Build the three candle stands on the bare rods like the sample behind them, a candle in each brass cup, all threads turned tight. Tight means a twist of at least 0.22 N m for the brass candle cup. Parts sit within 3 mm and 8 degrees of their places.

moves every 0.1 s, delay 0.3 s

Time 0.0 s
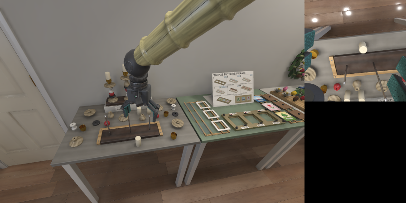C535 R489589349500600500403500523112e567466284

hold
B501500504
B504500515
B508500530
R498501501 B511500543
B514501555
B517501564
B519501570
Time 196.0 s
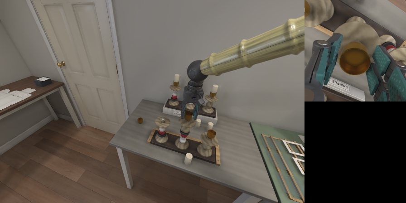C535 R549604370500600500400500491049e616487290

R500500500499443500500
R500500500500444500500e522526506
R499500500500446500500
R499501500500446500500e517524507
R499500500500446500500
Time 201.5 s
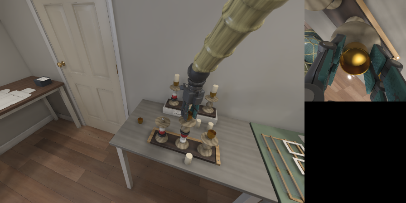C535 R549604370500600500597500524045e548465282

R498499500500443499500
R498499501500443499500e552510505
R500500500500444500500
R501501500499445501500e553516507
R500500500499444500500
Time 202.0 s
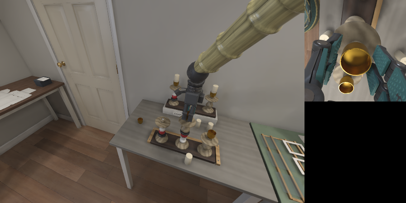C535 R549604370501600500535499594049e569466283

R499500500500444500500e549521507
R499500500500444500500
R500500500500444500500e545526508
R500500500500444500500
R499500500500444500500e539528508
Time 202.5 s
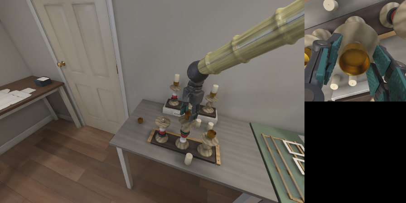C535 R549604370500600500428500569049e601477287

R499500500499444500500
R500500500499444500500e532528508
R500500500500444500500
R499500499500444500500e527528507
R499500499500444500500
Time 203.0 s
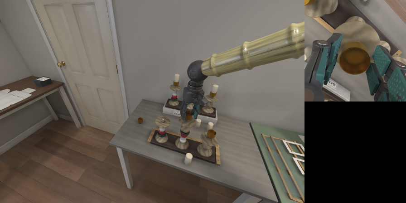C535 R549604370500600500404500472049e621492292

R500501500500444500500e521527507
R499500500500445500500
R499500500500445500500e517524506
R499500500500446500500
R500501500500446500500e514523506
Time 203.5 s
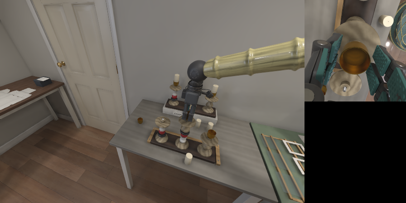C535 R549604370500600500477500403049e633506295

R500500500500447500500
R500500500500447500500e511521505
R499500500500447500500
R499500500500447500500e508519505
R500500500500461499500
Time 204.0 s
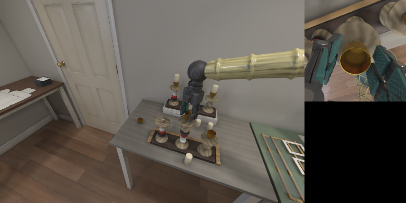C535 R549605370500600500570500428049e640517298

R500500500500482500500
hold
R499500500500500500500
hold
hold
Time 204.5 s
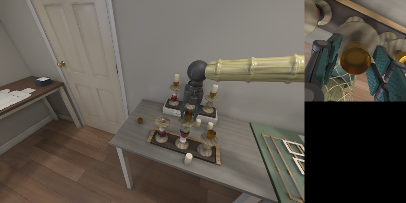C535 R549604370500600500597500477049e643523299

R500499499500522500460e498494498
R500499499500545500460
R499500500500553500460e492483496
R499500500500553500460
R499500500500553500500e490481496
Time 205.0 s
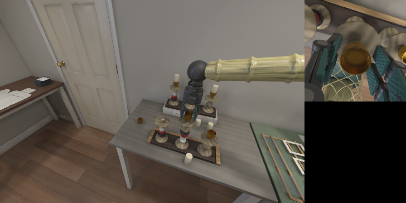C535 R549605370500600500585500447039e641519299

R499500500500554500500
R499500500500554500500e487480495
R499500500500554500500
R499500500500553500500e484478495
R499500500500555500500
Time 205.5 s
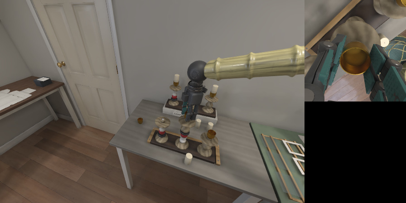C535 R549605370500600500500500400039e635509296

R499500500500555500500e480475494
R499500500500556500500
R499500500500556500500e475474494
R499500500500558500500
R499500500500559500500e468473493
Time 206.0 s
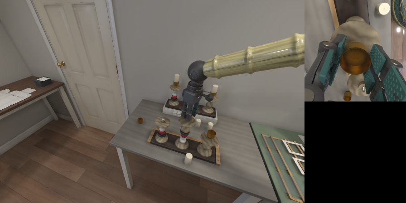C535 R549605370500600500421500439039e628499293

R499500500500559500500
R499500500500556500500e463474493
R499500500500542500500
R499500500500525500500
R499500500500518500500
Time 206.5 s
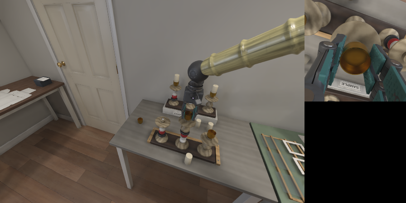C535 R549605370500600500414499551039e608481289

R499500500500517500500e488494499
R499500500500517500500
R499500500500516500500
R499500500500512500500
R499500500500508500500
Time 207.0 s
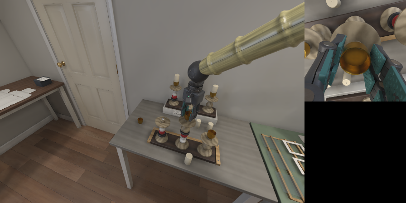C535 R549605370500600500437499578039e601477287

R499500500500506500500
R500500500500498500500
hold
hold
hold
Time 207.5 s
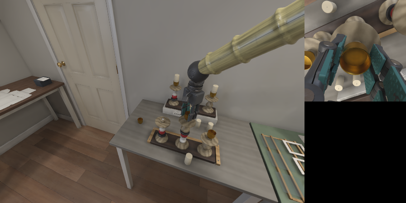C535 R549605370500600500450500586039e596474286

hold
R500500500500506500500
R500500500500512500500
R500500500500510500500
hold
hold
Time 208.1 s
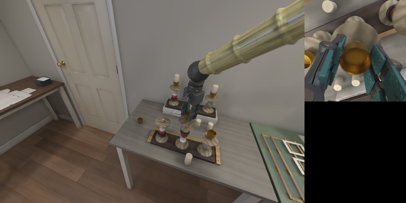C535 R549605370500600500453500588039e594474286

R500500500500501500520
hold
hold
hold
hold
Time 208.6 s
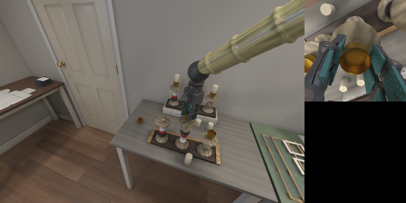C535 R549605370499600500458500591042e594473286

hold
R499484500500494500500e508499493
R498467501500487500500e515498487
R496451503500479500500e520498484
R490445506500472499500e520501488
R481449515500469499500
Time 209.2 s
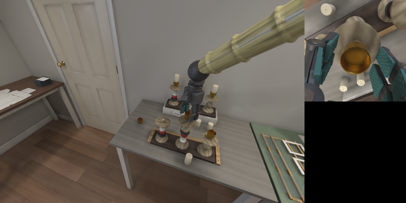C535 R549600370499600500453500588059e597472283

R472461521499468500500
R463483528499465500500
R458504531500462500500e490525544
R458521531500461500500e490531548
R462529529500462500503e489533547
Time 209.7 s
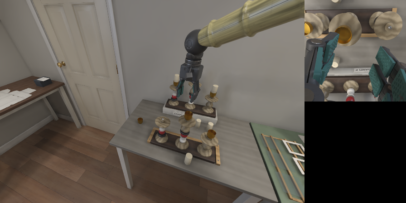C535 R541576376500600500418500557059e602474282

R465534526500461500500e489535545
R467536523500461501500e489536541
R468538522500461501500e489538539
R469539522501461501500e488539537
R470540521501461501500e487540535
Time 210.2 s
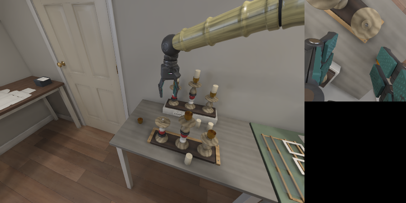C535 R521586391501600499401501489062e596490306

R471541520501461500500e485541533
R471543520501461500500e483542532
R471545521500461501500e481544530
R471548521500460501500e479546529
R470549521501461500500e477548527
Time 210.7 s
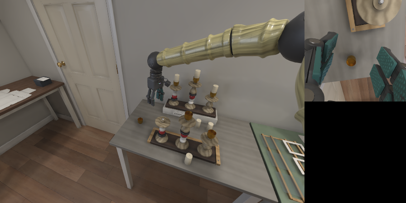C535 R504608404501600500438500421062e586515329

R469553521501462500500e474551525
R469555521501463501500e471551522
R472553519501468501500e471547518
R475548517501473500500e472544514
R482537512501481500500
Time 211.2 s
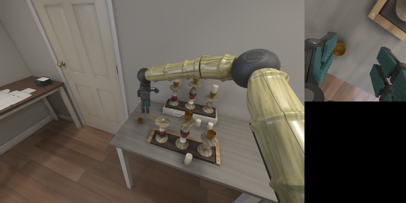C535 R488634415500600499505499400062e573541343

R489526507501489501500
R495514503
R499505500501499500500
hold
hold
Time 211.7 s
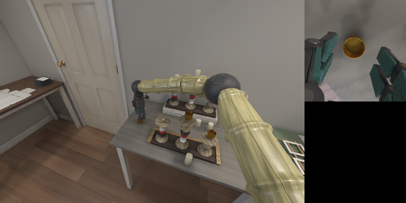C535 R479653422500600499541499409062e563557347

R500509499
R500518499
R499521499
R499518500e498512502
R500514499e500512502
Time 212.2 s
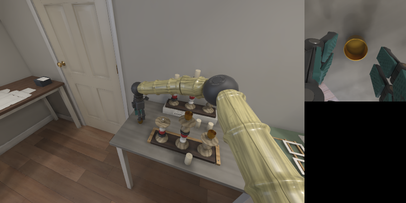C535 R479655422500600500541500409062e563557347

R500509500
hold
hold
hold
hold
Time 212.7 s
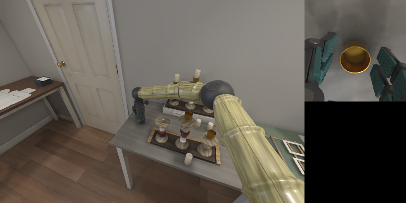C535 R479664422500600500541500409062e562563348

R500500500500500500460
R500500499500500500460
R500500499500500500460
R500500500500500500460
R500497500500499500500
R500486500501495500500
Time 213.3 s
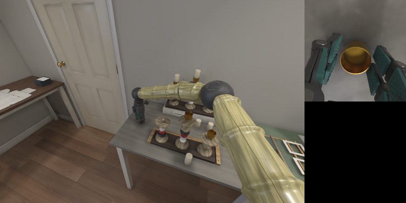C535 R479664422500600500541500409040e562563348

R501472499501490500500
R503456497500481500500e511478496
R506445494499474500500e517474494
R510442491500469500500e522473493
R513444487500466500500e525473491
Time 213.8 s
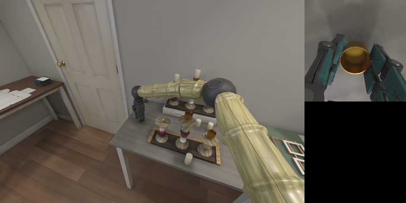C535 R479658422500600501548500412040e563559347

R517448482499465500500e529473489
R521453479499464499500e533476488
R525460475499464499500e537481487
R529465472499464500500e541484485
R532472467499464500500e545488483
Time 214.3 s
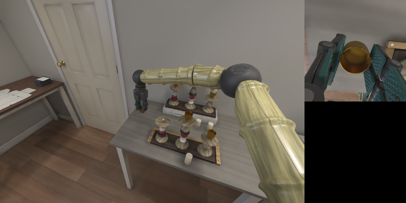C535 R484629416500600500588501453040e576544343

R536478464499464500500e548491481
R539485461499465500500e551495479
R541490459499466500500e552497476
R539496460499471499500e547501477
R535501464499477499500e541504479
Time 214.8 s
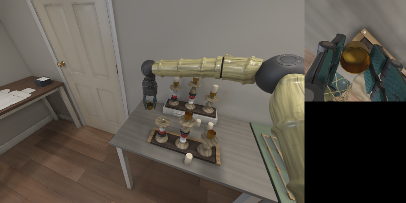C535 R502612398500600501597500524040e605535332

R526504473499484499500e531504483
R516503483499491500500
R507502492499496500500
hold
hold
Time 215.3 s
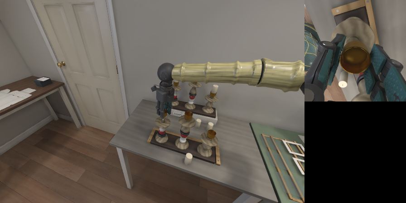C535 R520611380500600501578500563040e624536322

hold
R494502504
R488504508
R489507507
R495508503
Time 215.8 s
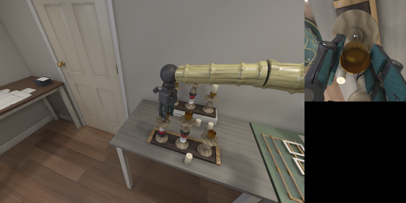C535 R521611379500600500576500564040e625536322

R500508500
R501507500e501506502
R500505500e500505502
Re500502501
hold
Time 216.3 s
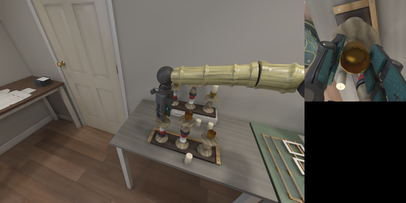C535 R518616382500600500577500564040e621538325

hold
R499500500500521500500
R499500500500543500500e496487497
R499501500500552500500e496488497
R499501500500552500500
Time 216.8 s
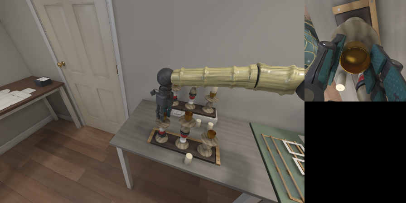C535 R518617382500600500579500562040e621539325

R500501500500551500500e494484497
R500501500500552500500e494485497
R500501500500552500500
R500501500500553500500e492483496
R500501500500553500500
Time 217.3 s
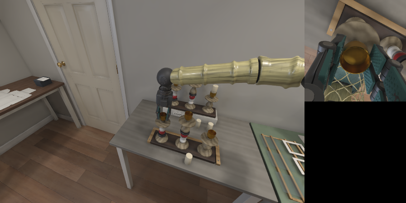C535 R518616382500600500596500471040e619531323

R500501500500554500500e490481495
R500501500500554500500
R500501500500555500500e488480495
R500501500500555500500
R501501499500554500500e485478494
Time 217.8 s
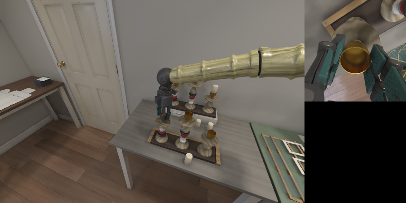C535 R517616382500600500528500404040e614521321

R501501499500554499500
R501501499499555499500e480477493
R500501499499556500500
R500501499500557500500e475475492
R500501499500558500500
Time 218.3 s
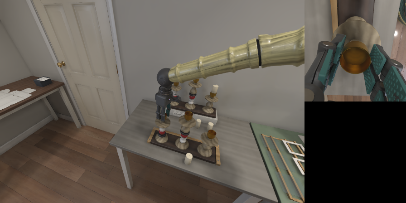C535 R517616382499600500433500426040e606509317

R500501499500560500500e468473490
R500501499499560499500
R500501499499559500500e462475489
R500501499500560500500e460476488
R500501499500559499500
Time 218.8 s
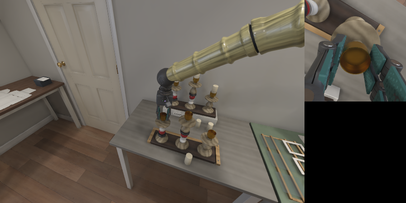C535 R518616382499600501403499525039e593495313

R500501499500559499500e454480488
R500501499500555499500
R500501499500540499500
R500501500500526499500
R500501500500521499500e483496497
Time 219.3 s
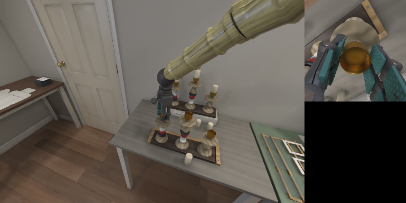C535 R517616382499600500488500599039e567481305

R500501500500520499500
R500501500500519500500
R500502499500524500500
R500502499499539500500
R500502500499538500510e467497493
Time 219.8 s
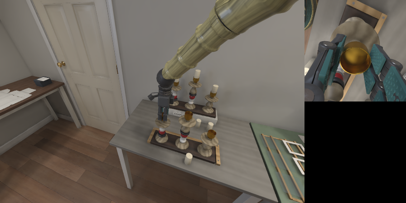C535 R517616382500600500531500595039e557478302

R500502499500500499500e500501501
R500502500500461499500e531506509
R502500500499445500500
R500500500499442500500e547512513
R498499500500442500500
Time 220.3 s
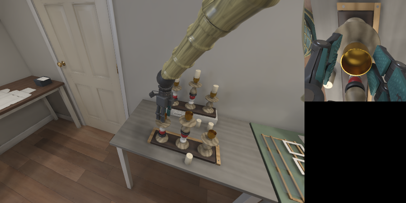C535 R518617382500600501544499590049e554477301

R499500500500442500500e546517513
R500500500500442500500
R501500500500443500500e543523513
R499500499500442500500
R499500500500442500500e537526512
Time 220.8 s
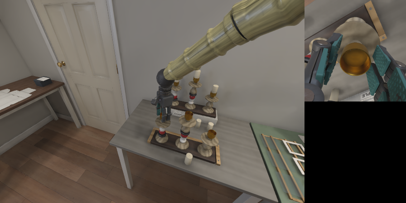C535 R517617382500600500450500587049e573484307

R500500500500442500500
R500500500500443500500e532527511
R499500499500442500500
R500500500500443500500e526528510
R500500500500444499500
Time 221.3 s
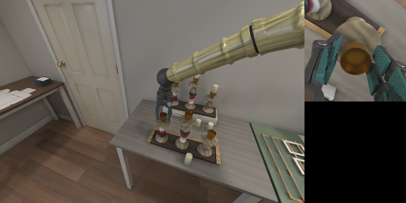C535 R518617382500600500400500496049e593496313

R500500500500445500500e520526509
R499500499500445500500e520526508
R499501500500444500500
R500501500500445500500e514523507
R499500500500445500500e514524507
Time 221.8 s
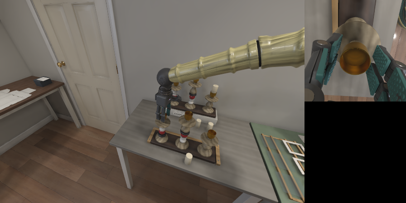C535 R518617382500600500464500407049e609513319

R500500500500447500500
R500500500500447500500e510520505
R499499499500448500500e509520505
R500500499500447500500e509519504
R500500500500447500500e507518504
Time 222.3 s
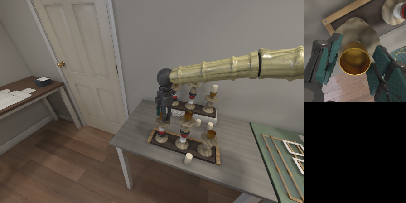C535 R518617382500600500552500414049e614523321

R500500500501448500500e506518504
R499500500501448500500
R500500500500447500500e505516504
R500500500500447499500
R500501500500447499500e504516504
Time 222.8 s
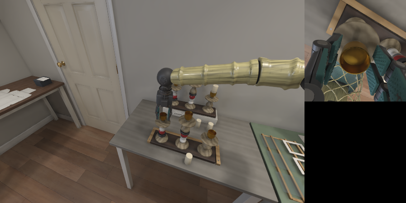C535 R518617381500600500600500506049e620534324

R499500500500450500500
R500500499500468500500
R500499500500488500500
hold
hold
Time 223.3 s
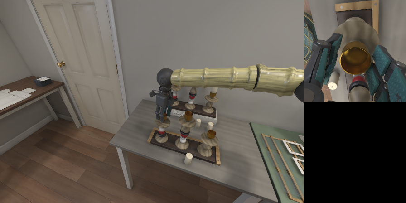C535 R518617381500600500560500580049e622541325

R499500500500522500460e499498500
R499500500500544500460
R499500499500552500460e496486497
R500500499500552500490e496487497
R500500500500552500490
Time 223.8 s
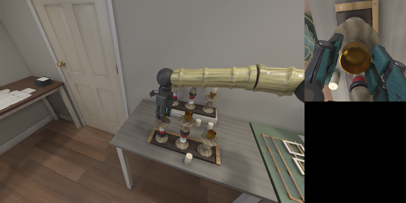C535 R518617382500600500575500567040e621540325

R500500500500552500490e495485497
R500500500500552500500
R500500500500552500500e494484496
R500500500500552500500
R500500500500552500500e492483496
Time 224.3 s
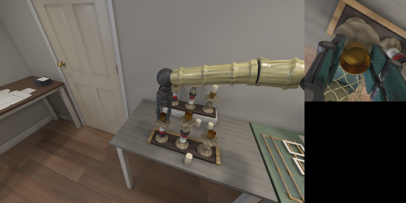C535 R518617382500600500594500466040e618531323

R500500500500554500500
R500500500500555500500e490480495
R500500499500554500500
R500500499500554500500e487479494
R500500499500554499500e486479494
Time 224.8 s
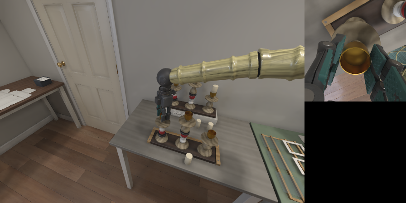C535 R518617382500600500523500403040e613521321

R500500499500555499500
R500500499500555500500e481476493
R500501499500554500500
R500501499500555500500e477475492
R500501499499556500500
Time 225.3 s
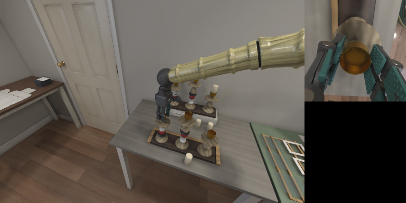C535 R517617382500600500436500423040e607511318

R500501499499558500500e471474491
R500501499499559499500e469474490
R500501499499560499500
R500501499500560499500e461474488
R500501499500560499500
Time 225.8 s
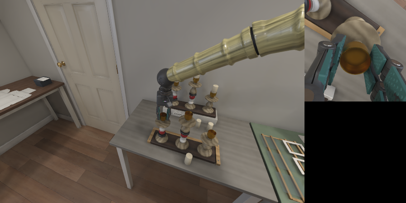C535 R517617382499600500404499529040e591495312

R500501499500561499500e455477487
R500501499500561499500
R500501499500560499500e451482487
R500501499500560499500
R500501499499560499500e449488488
